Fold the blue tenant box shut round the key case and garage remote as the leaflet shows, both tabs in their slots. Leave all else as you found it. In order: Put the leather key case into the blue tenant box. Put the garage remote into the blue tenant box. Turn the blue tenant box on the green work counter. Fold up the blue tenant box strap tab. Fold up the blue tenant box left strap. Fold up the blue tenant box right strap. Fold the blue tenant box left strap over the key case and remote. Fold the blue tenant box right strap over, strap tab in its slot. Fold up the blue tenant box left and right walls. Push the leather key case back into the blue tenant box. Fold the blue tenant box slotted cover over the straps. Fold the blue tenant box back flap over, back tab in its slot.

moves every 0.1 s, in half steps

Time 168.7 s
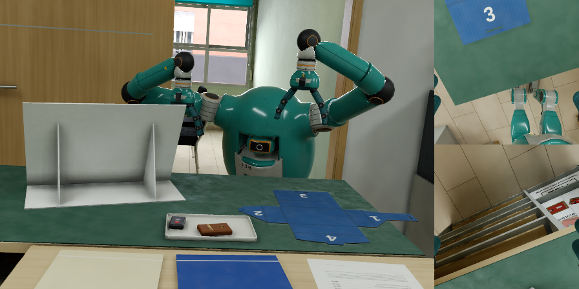C513 R471582659500600500595500469126t500425646i512574647m488574647e420557703 L567557615500600500405500532126t500575645i512426647m488426647e631534632

Lt500499500i500501500m500501500
L515504493500494500500t500491500i500509500m500509500e515496509
L538512480500484500500t500488500i500512500m500512500e535492521
L562518468500476500500t500489500i500511500m500511500e551494528
L578524460500470500500t500491500i500511500m500511500e558508527
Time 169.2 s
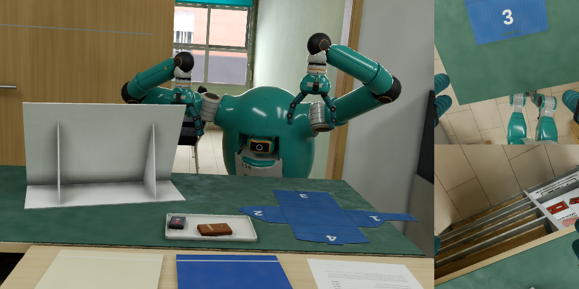C513 R471582659500600500595500469126t500425646i512574647m488574647e420557703 L577560610500600500402500519107t500563646i512438647m488438647e638533636

L586526453500466500500t500493500i500511500m500511500e556518524
L587528452500464500500t500494500i500504500m500504500
L589526454500464500500t500494500i500504500m500504500
L589526454499464498500t500501500i500501500m500501500
L586528453499464498500t500498501i500507500m500507500
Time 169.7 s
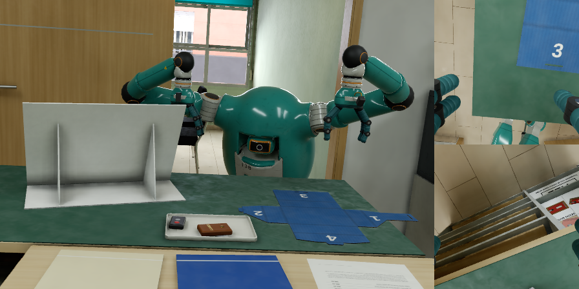C513 R471582659500600500595500469126t500425646i512574647m488574647e420557703 L601567597500600500401500485093t500556646i512446647m488446647e651539642

L586528453499464498500t500500499i500502500m500502500
L587526452499464498500t500498500
L586526453500464500500t500488500i500507500m500507500
L587526455500464500500t500497500i500499500m500499500e514504511
L587526455499466498500t500494500i500505500m500505500
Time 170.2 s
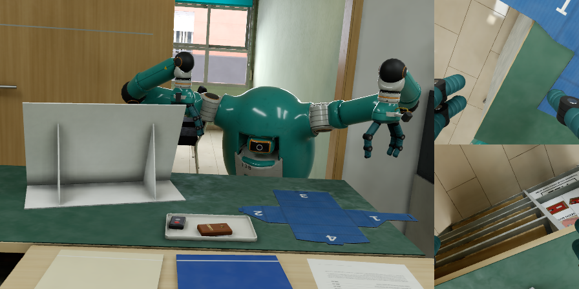C513 R471582659500600500595500469126t500425646i512574647m488574647e420557703 L625575584499600501412500452081t500549646i512451647m488451647e658542646

L587526455499466498500t500504499i500496499m500496499
L586528453499464498500
L586528453499464498500i500497500m500497500
L584526455499466498500
L560518466499476498500
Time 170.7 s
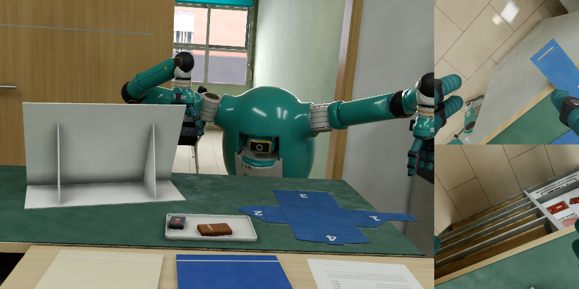C513 R471582659500600500595500469126t500425646i512574647m488574647e420557703 L648582572499600501432500426087t500553645i512449647m488449647e656545643

L526508484499490498500
hold
hold
hold
hold
B501499499
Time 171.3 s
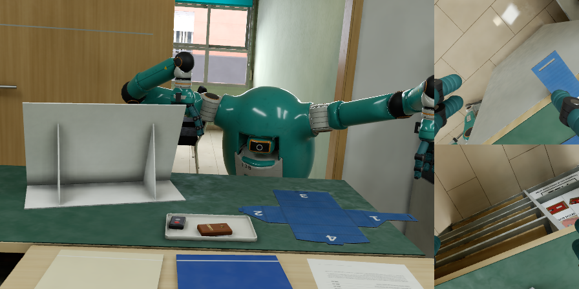C513 R471582659500600500595500469126t500425646i512574647m488574647e420557703 L650582571500600500434500425087t500553645i512449647m488449647e655545642

B504496491
B510491477
B517484461
B523478449
B527473439
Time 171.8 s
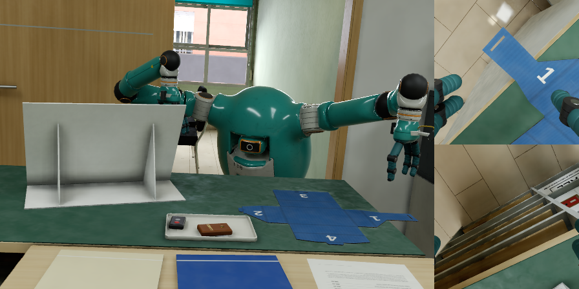C513 R455582665500600500591500459126t500425646i512574647m488574647e409557713 L623582558500600500426500433087t500553645i512449647m488449647e636545628

B529470432
B530469429
B530470430
B528472435
B525475442
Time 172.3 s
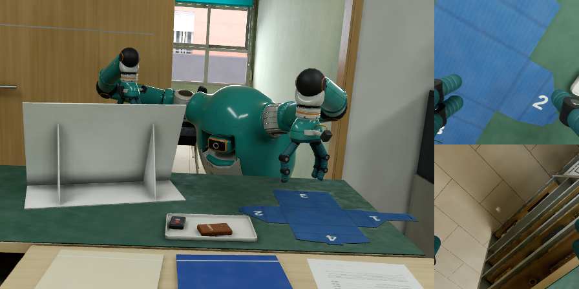C513 R417582684501600500578500437126t500425646i512574647m488574647e385557744 L551582538500600500411500454087t500553645i512449647m488449647e583545602

B520480453
B514486466
L506500501 B508493481
B504500492
B507508492
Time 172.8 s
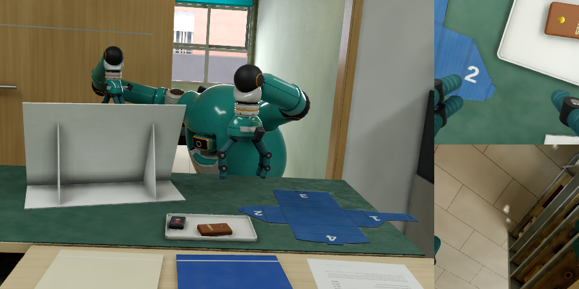C513 R403582696501600500570499429126t500425646i512574647m488574647e378557758 L520582535500600500407500464087t500553645i512449647m488449647e558545595

B515516484
B522522477
B523523476
B519518480
B510510489
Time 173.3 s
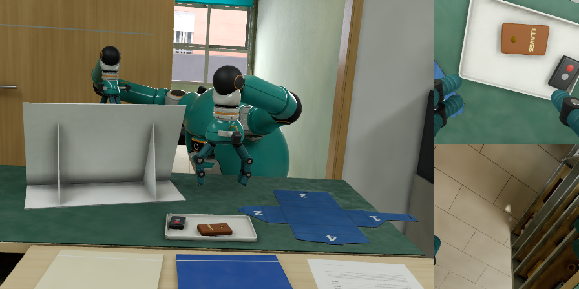C513 R401582689501600500565500424126t500425646i512574647m488574647e380557754 L506583520500600500404500471087t500553645i512449647m488449647e548545579

hold
hold
hold
hold
hold
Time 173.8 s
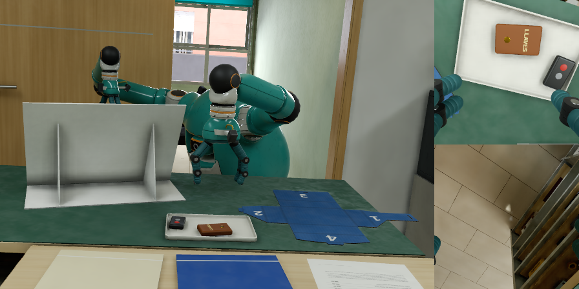C513 R400582690501600500564500423126t500425646i512574647m488574647e380557754 L505582520500600500404500472087t500553645i512449647m488449647e548545578

hold
L500502497
L498518473
L495536450
L494544448500498500500
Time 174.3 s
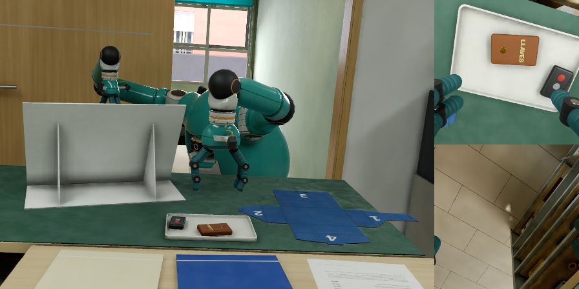C513 R400582690500600500564500423126t500425646i512574647m488574647e380557754 L504586515500600500404500472087t500553645i512449647m488449647e542547576

L498544460
L500540474
L499534486
L499520493
hold
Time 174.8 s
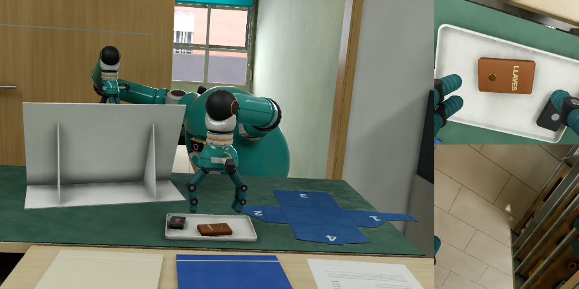C513 R400582690500600500564500423126t500425646i512574647m488574647e380557754 L504596508500600500404500471087t500553645i512449647m488449647e535551575

hold
hold
L501518502500502500500
L501536502
L501538502500502500500
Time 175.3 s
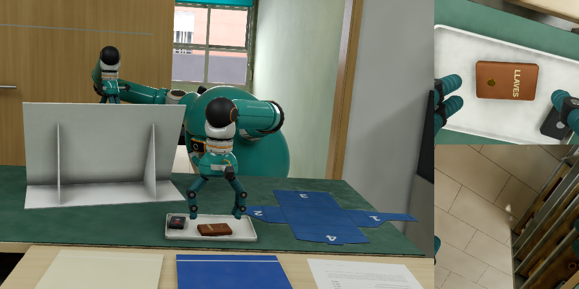C513 R400582690501600500564500423126t500425646i512574647m488574647e380557754 L504601508500600500404500472087t500553645i512449647m488449647e537553575

L500532503
L500528503
L500524500
L500520500
L500514500
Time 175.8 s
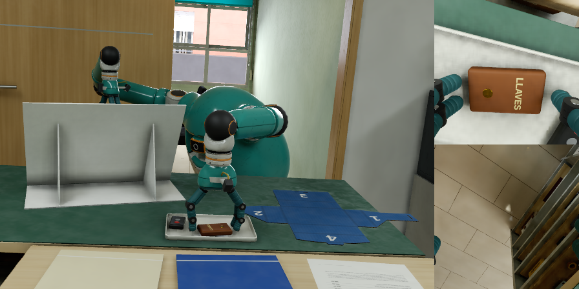C513 R400582690501600500564500423126t500425646i512574647m488574647e380557754 L504607509500600500404500472087t500553645i512449647m488449647e539555574

L500508500
hold
L500500500
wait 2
L500504500
L500506500
L500508500
Li500499500
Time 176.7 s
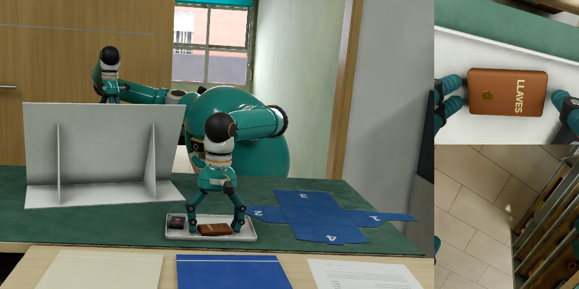C513 R400582690500600500564500423126t500425646i512574647m488574647e380557754 L504608509500600500404500472087t500553645i512449647m488449647e540555574

Lm500499500
hold
L500506500t500495500i500504500m500504500
L500504500i500505500m500505500
L500502500
L499500498t500496500i500505500m500506500
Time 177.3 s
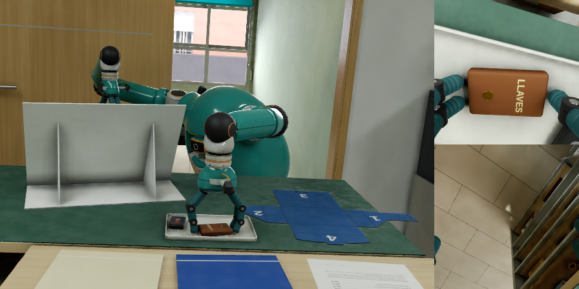C513 R400582690501600500564500423126t500425646i512574647m488574647e380557754 L504608509500600500404500472081t500549645i512451646m488451646e540555574

Li500505500m500506500
Li500505500m500505500
Lt500504500i500505500m500505500
Lt500504500i500505500m500505500
Li500505500m500505500
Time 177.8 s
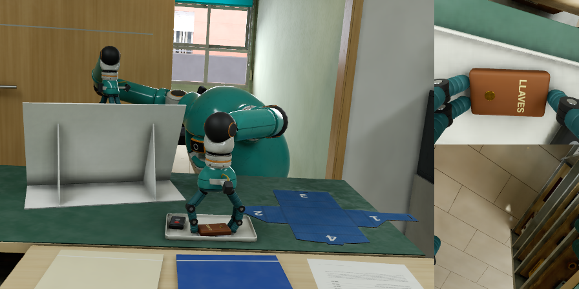C513 R400582690500600500564500423126t500425646i512574647m488574647e380557754 L504608509500600500404500472075t500550645i512457646m488458646e539555574

Li500505500m500505500
Li500505500m500505500
L500502500i500505500m500505500
Li500505500m500505500
L500498500t500494500i500501500m500501500
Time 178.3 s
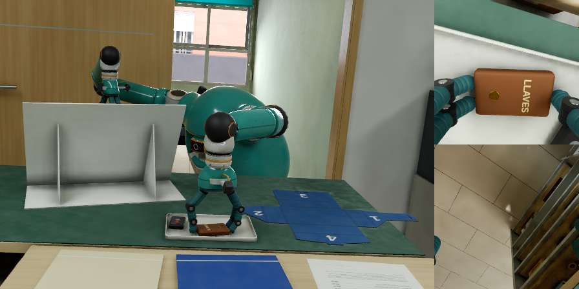C513 R400582690500600500564500423126t500425646i512574647m488574647e380557754 L504608509500600500404500472073t500552645i512462647m488462646e540555574

L505480503500496500500t500489500i500504500m500504500
L516460510500490500500t500484500i500507499m500507499
L532452520500480500500i500509499m500509499
L545454530500472500500i500510499m500510499
L552466535500466500500i500511499
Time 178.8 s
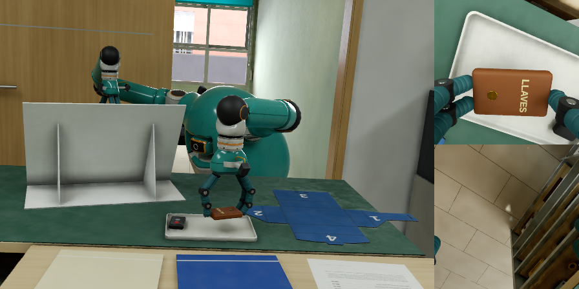C513 R400582690501600500564500423126t500425646i512574647m488574647e380557754 L512598514500600500410500456070t500548645i512461647m488461647e549551576

L554476538500466500500
L554482538500466500500
L553486537501464502500
L553492537501464502500
L554496538500466500500
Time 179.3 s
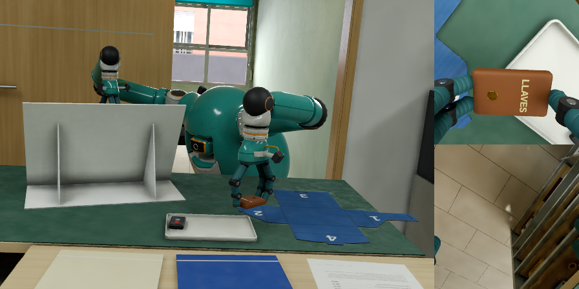C513 R400582690501600500564500423126t500425646i512574647m488574647e380557754 L526594524500600499430499429070t500548645i512461647m488461647e568549583

L554498538502466499500
L553500537503464500500
L553502537501464502500
L553504537500466500500e553510537
L553506537500466500500e550514536
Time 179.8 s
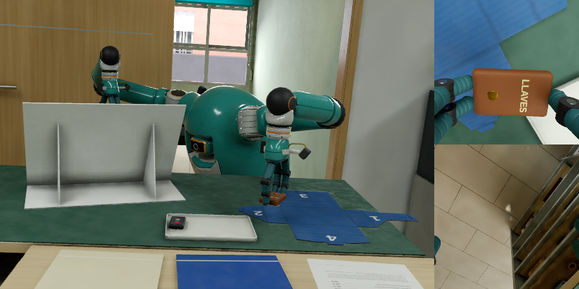C513 R400582690501600500564500423126t500425646i512574647m488574647e380557754 L541595534500600499457499410070t500548645i512461647m488461647e584549593

L553510537501466502500e547504542
L556514537502464499500e545500546
L553516537502466499500e542504546
L552520535500466500500e541510544
L551526534500468500500
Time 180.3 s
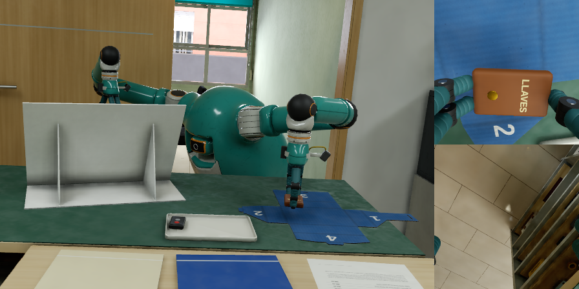C513 R400582690501600500564500423126t500425646i512574647m488574647e380557754 L556599544500600499489499401070t500548645i512461647m488461647e596551605

L541528528501474502500
L532530523503480500500
L521526516502486499500
L513524510500490500500
L507520505
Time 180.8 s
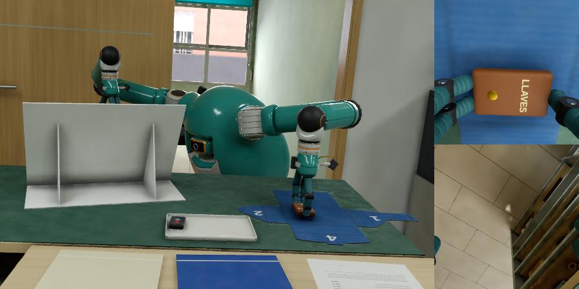C513 R400582690501600500564500423126t500425646i512574647m488574647e380557754 L563607549500600500504500400070t500548645i512461647m488461647e601552612

L504516502500498500500
hold
L500502500
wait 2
L500502500t500493500i500505500m500505500
L500504500t500499500i500500501m500500501
L499496498t500502500i500498500m500498500
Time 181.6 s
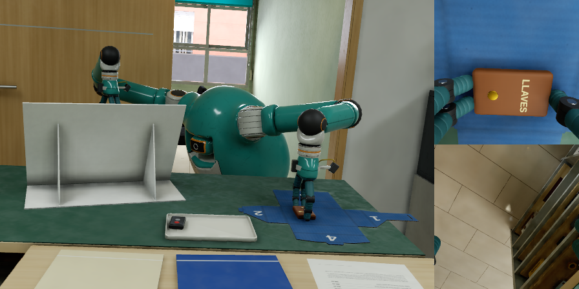C513 R400582690501600500564500423126t500425646i512574647m488574647e380557754 L563608549500600500504500400072t500550645i512460647m488461647e602552613

L496488498t500503500i500497500m500497500
L482472494t500504500i500496499m500496499e491502486
L466458487t500505500i500491500m500491500
L443454474t500501500i500492500m500492500
L424460467t500498500
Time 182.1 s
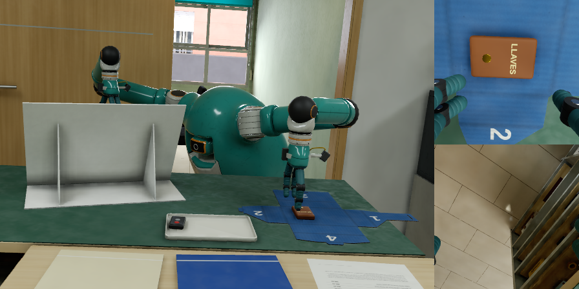C513 R400582690500600500564500423126t500425646i512574647m488574647e380557754 L553599545500600500504500400085t500554645i512452647m488452647e598551607

L410468462
L404474462500502500500t500497500
L403478460
L402484459
L402488459
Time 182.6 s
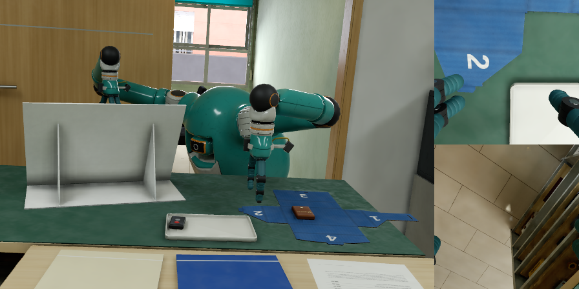C513 R400582690500600500564500423126t500425646i512574647m488574647e380557754 L527593534500600501503501400082t500550645i512451647m488451647e579549590

L400492460
L400494460497502500500e409500455
L402498459e400494460
L401498457e397500468
L402504459e390504473
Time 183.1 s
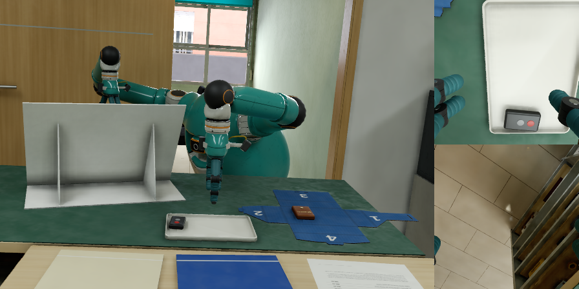C513 R400582690500600500564500423126t500425646i512574647m488574647e380557754 L499592523500600500502500400082t500550645i512451647m488451647e552549577

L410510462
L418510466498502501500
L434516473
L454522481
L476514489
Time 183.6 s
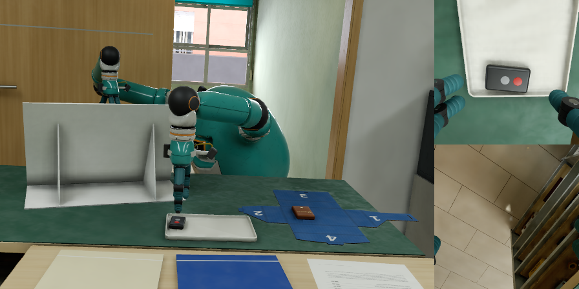C513 R400582690500600500564500423126t500425646i512574647m488574647e380557754 L481596516500600501502501400082t500550645i512451647m488451647e526551575

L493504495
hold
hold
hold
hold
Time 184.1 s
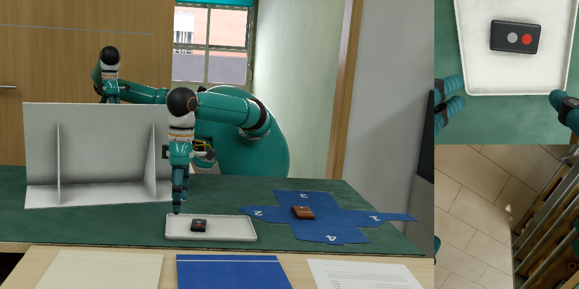C513 R400582690501600500564500423126t500425646i512574647m488574647e380557754 L481596516500600500502500400082t500550645i512451647m488451647e525552575

hold
hold
hold
L533502496t500495500i500504500m500505500
L566506492500498500500
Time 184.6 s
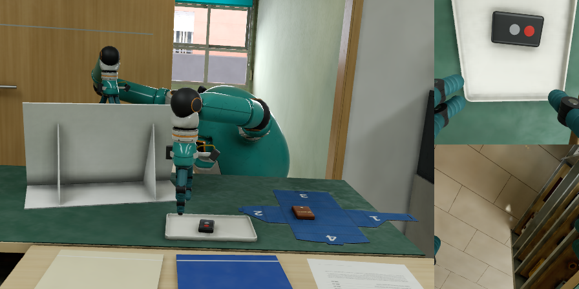C513 R400582690501600500564500423126t500425646i512574647m488574647e380557754 L486597515500600500502500400079t500548645i512452647m488453647e527552575

L581508491i500504500
L573506492502498499500t500501500i500500499m500501500
L545504495t500498500i500503500m500503500
L513502500500500500500t500500501i500502500m500501500
Lt500498500i500503500m500502500
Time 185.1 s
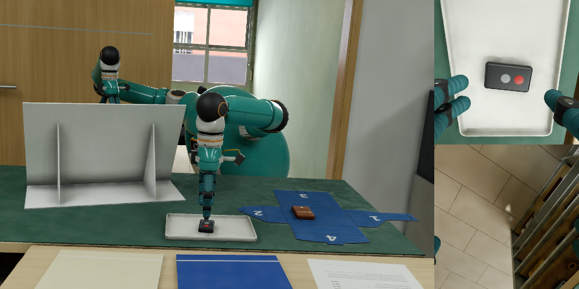C513 R400582690501600500564500423126t500425646i512574647m488574647e380557754 L498598514500600500503500400073t500546646i512456647m488456647e540552575

L500500500i500501500m500499500
L502502499
L503520497500508500500
L504536499500514500500
L504538499500510500500
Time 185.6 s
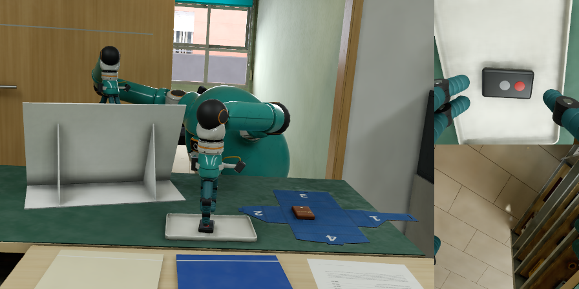C513 R400582690501600500564500423126t500425646i512574647m488574647e380557754 L499603513500600500497500400071t500545645i512456647m488456647e541553575

L502532499
L500524500
L500518500
hold
L500504500
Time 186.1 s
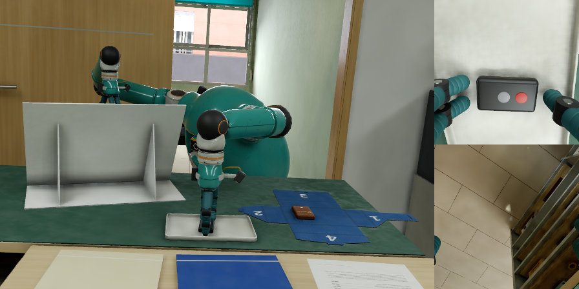C513 R400582690501600500564500423126t500425646i512574647m488574647e380557754 L499608513500600500496500400071t500545645i512456647m488456647e542555574

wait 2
L500502500t500495500i500505500m500505500
hold
Lt500495500i500505500
Lt500495500i500505500m500505500
Lt500495500i500505500m500505500
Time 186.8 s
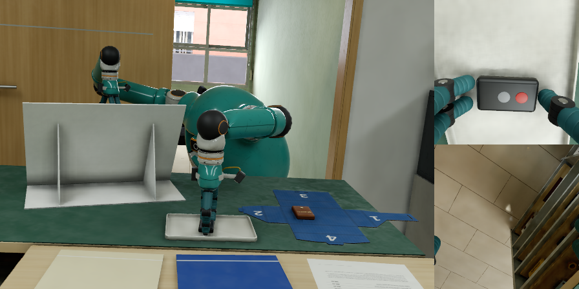C513 R400582690501600500564500423126t500425646i512574647m488574647e380557754 L499608513500600500496500400061t500539645i512462647m488460647e542555574

Lt500495500i500505500m500505500
Lt500501500i500501500m500505500
Lt500501500m500505500
Lm500505500
Lm500505500
Lt500497500i500502500m500501500
Lt500492499i500505499m500504499
L500500500t500488498i500508499m500507499
L498482501t500488498i500509499m500509499
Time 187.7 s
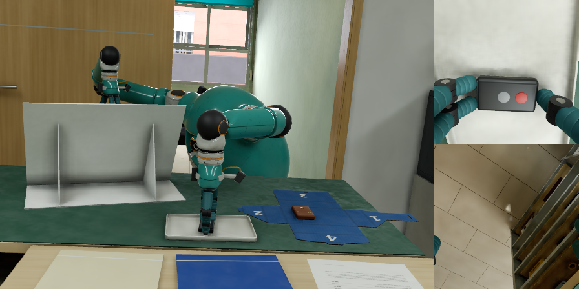C513 R400582690501600500564500423126t500425646i512574647m488574647e380557754 L499608513500600500496500400056t500537645i512464646m488464646e542555574

L499460506t500488498i500510499m500510499
L495444517
L494434528
L492436540
L491448546
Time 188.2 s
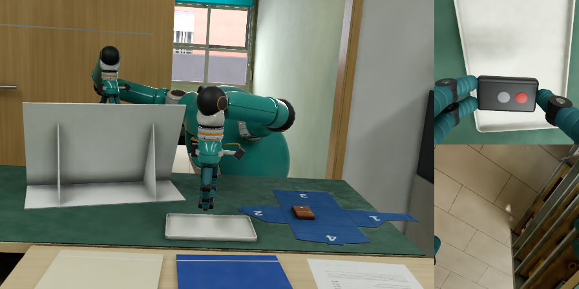C513 R400582690501600500564500423126t500425646i512574647m488574647e380557754 L498593519500600499496499400055t500537645i512464647m488464647e545550576

L494470531
L498490510
hold
hold
L500500500 B499500500
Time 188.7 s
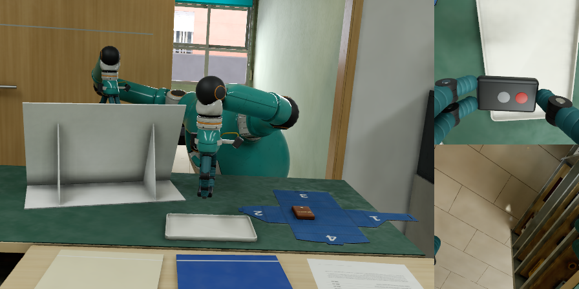C513 R400582690501600500564500423126t500425646i512574647m488574647e380557754 L497590523500600500496500400055t500537645i512464647m488464647e547549576

B493503501
B481508503
B468514506
B457519508
B449523509
